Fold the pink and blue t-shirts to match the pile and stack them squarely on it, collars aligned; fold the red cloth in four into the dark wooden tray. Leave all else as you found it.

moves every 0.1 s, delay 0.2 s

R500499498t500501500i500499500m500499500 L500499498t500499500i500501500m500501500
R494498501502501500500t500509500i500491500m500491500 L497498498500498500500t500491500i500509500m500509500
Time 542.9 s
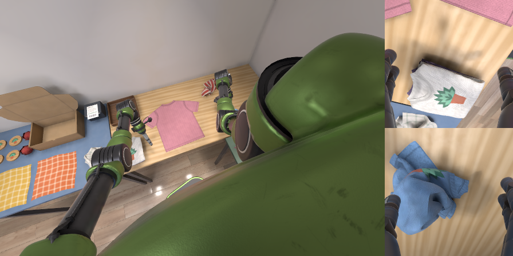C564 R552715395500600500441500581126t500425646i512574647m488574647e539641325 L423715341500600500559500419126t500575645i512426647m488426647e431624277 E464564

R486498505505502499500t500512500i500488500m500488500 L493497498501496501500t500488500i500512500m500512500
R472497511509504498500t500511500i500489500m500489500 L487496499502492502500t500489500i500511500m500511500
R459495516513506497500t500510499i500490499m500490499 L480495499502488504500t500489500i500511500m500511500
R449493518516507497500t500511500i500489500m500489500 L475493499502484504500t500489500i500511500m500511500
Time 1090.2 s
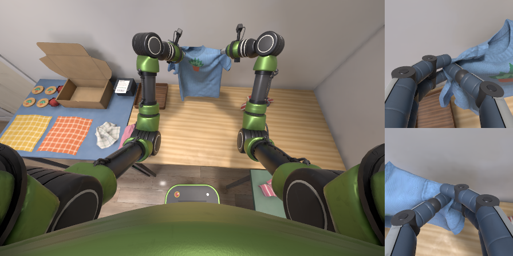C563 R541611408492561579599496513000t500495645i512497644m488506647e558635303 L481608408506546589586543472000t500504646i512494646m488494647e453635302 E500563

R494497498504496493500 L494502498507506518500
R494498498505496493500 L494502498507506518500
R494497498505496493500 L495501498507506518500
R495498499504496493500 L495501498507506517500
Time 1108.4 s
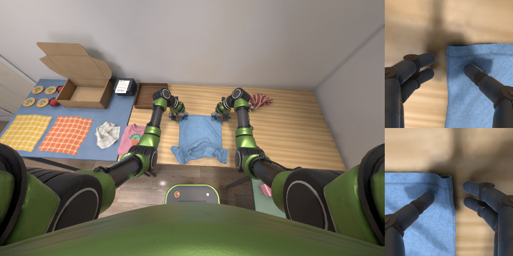C563 R545707372500600500600500500038t500472645i512527646m488527647e557645286 L476707373500600500600500500038t500528646i512473647m488473647e449645287 E500563

L500499499
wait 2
L500500499
R500501499 L500501499
R500502499 L500502499
R500502499 L500503499
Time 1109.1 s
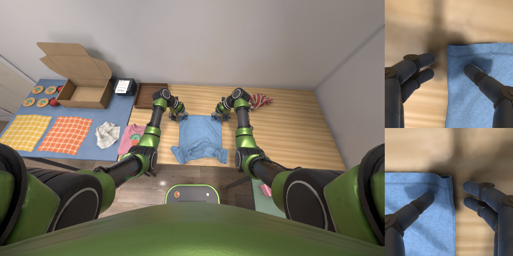C563 R545707372500600500600500500038t500472645i512527646m488527647e557645286 L476707373500600500600500500038t500528646i512473647m488473647e449645287 E500563

R500502499 L500503499
L500503499
L500503499
R499501499
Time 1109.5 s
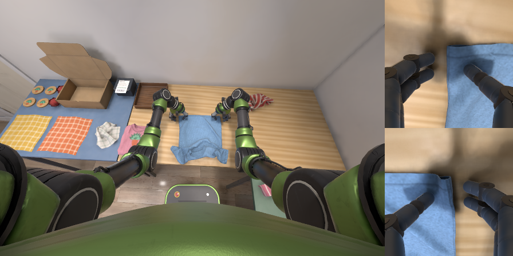C563 R545708372500600500600500500038t500472645i512527646m488527647e557645286 L476708373500600500600500500038t500528646i512473647m488473647e449645287 E500563

hold
hold
R500501500
hold
L499502499
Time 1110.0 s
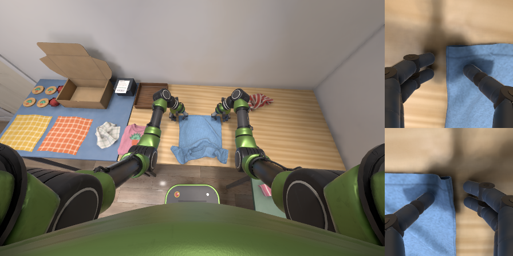C563 R544709373500600500600500500037t500473645i512527646m488527647e557645287 L476708374501600500600499500037t500527645i512473647m488473647e449645288 E500563

R500501499t500499501
hold
Lt500501500
Rt500498500
hold
Rt500504500i500496500m500496500 Lt500497501i500505500m500504500
R499501499i500495500m500495500 L500502499t500496501i500506500m500505500
R498501499 L501502499m500505500
R497501499t500505500i500495500m500495500 L502502499t500495500i500506500m500505500
R497501499t500505500i500495500m500495500 L502502499t500494500i500506500m500505500
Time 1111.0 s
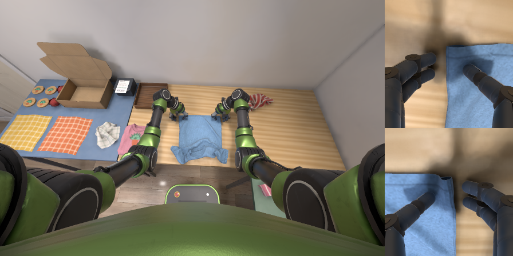C563 R544708373500600500600500501033t500474645i512524646m488524647e557645287 L476708374501600500600499500033t500527646i512477647m488476647e449645288 E500563

R497501499t500505500i500495500m500495500 L502502499t500494500i500506500m500505500
R497501499t500505500i500495500m500495500 L502502498t500495500i500506500m500505500
R497501499t500505500i500495500m500495500 L502503498t500495500i500506500m500505500
Rt500504500i500495500m500495500 L502502498t500495500i500506500m500505500
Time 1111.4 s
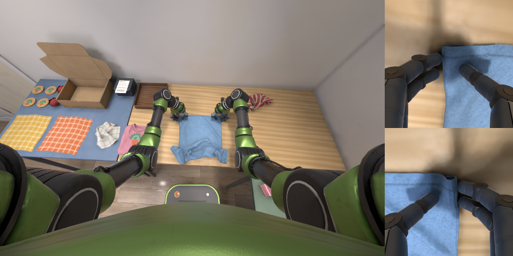C563 R543708373500600500600500501022t500479645i512519646m488519647e557645287 L477708374501600500600499500022t500521646i512483647m488481647e449644288 E500563

R498502499t500504500i500495500m500495500 L502503498t500495500i500506500m500505500
R497502499t500504500i500495500m500495500 L502503498t500495500i500506500m500505500
R497501499t500504500i500495500m500495500 L502502498t500495500i500506500m500505500
R497501499t500504500i500495500m500495500 L502502498t500495500i500506499m500506500
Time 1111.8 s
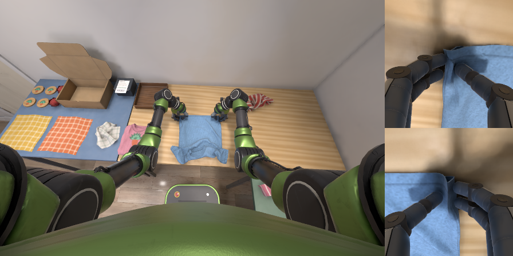C563 R542709373500600500600500501012t500484645i512513647m488514647e556645287 L478708374501600500600499500010t500516646i512490647m488487647e449644288 E500563

Rt500504501i500495500m500495500 L501503499t500495500i500507499m500506500
R499502499t500504501i500495500m500495500 Lt500495500m500506499
Rt500504500i500495500m500495500 Lt500500501m500506500
Rt500501500i500494500m500494500 L499503498t500501500m500506499
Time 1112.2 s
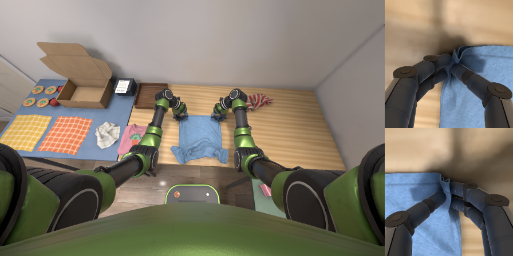C563 R541709373500600500600500501003t500488645i512508647m488508647e556645287 L479708374501600500600499500000t500511645i512496647m488493647e450644288 E500563

R501502499t500502499i500496499m500496499 Lt500489495i500510495m500509496
Rt500513494i500490495m500490495 Lt500478488i500519490m500516491
Rt500524488i500482490m500482490 Lt500470481i500525485m500522486
Rt500531481i500476485m500476486 L499502498t500471482
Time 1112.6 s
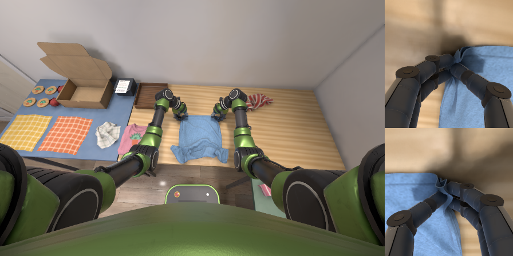C563 R541708373500600500600500501000t500489646i512505648m488505648e556645287 L479708374500600501600500500000t500511645i512497647m488497647e450644288 E500563

R500501498i500476486m500477486
Lm500520488
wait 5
R500499498 L499500498500500500500
R500492498502500501500 L499493497502500499500
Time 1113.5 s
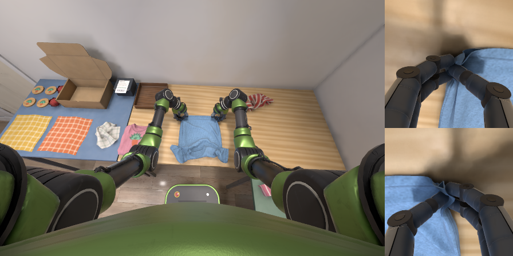C563 R541709373500600500600500501000t500492645i512504647m488504647e556645286 L479709374500600500600500500000t500508644i512498647m488498646e450644288 E500563

R499483498504500502500 L499483497504500498500
R499468498508500504500 L499469495507500496500
R498457497510500505500 L500456494510500495500
R498449496512499505500 L499450492512500496500
R497447494513499504500 L500447491513500497500
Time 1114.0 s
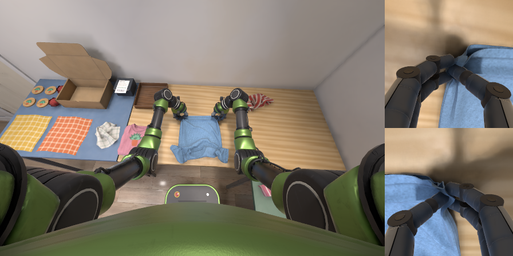C563 R541704372498600504600502501000t500492645i512504647m488504647e556647283 L479704373502600504600498500000t500508644i512498647m488498646e449646284 E500563

R497447492513499503500 L499447489513500498500
R498447490513500501500 L499447488513500499500
R498447487512500500500 L499447486513501500500
R499447486513500500500 L499447486513500500500
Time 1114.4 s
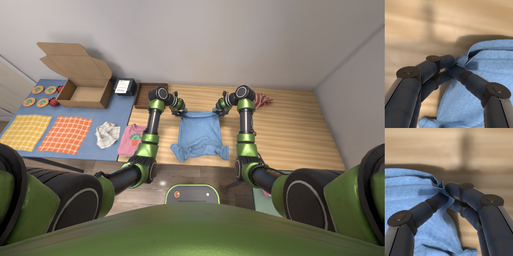C563 R540688372493598518600506502000t500492645i512504647m488504647e556649277 L479688371506598518600494500000t500508644i512498646m488498646e448649277 E500563

R498447486512500500500 L498447487512500500500
R499447487513500500500 L498448489512500500500
R498447490512500500500 L498447492512500500500
R498447493512500500500 L498447494512500500500
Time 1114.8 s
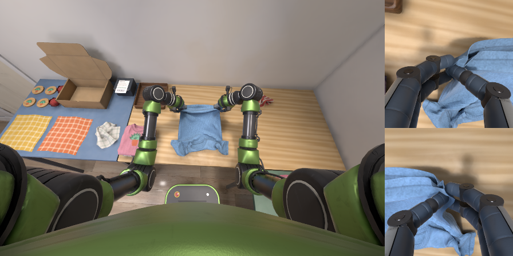C563 R540671368493595531600506503000t500492645i512504647m488504647e556651271 L479671367507595532600494498000t500508644i512498646m488498646e447651270 E500563

R498447496511500500500 L498447496511500500500
R497446498510500500500 L497446497510500500500
R497446498510500500500 L498446498510500500500
R497446498510500500500 L498446498510500500500i500523486
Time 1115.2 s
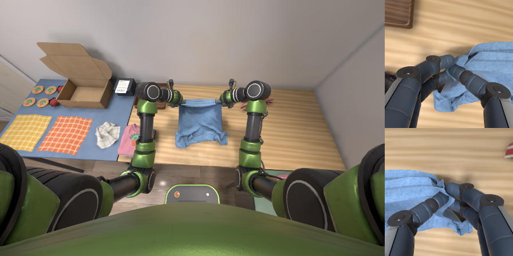C563 R539654366493590544600506503000t500492645i512504647m488504647e556652270 L478654366507590544600494498000t500508644i512498646m488498646e447652269 E500563

R498446498510500500500 L498446499510500500500
R499447499510500500500 L499447499510500500500
R499447502509500500500 L499447502509500500500
R500448505508500500500 L500448504508500500500
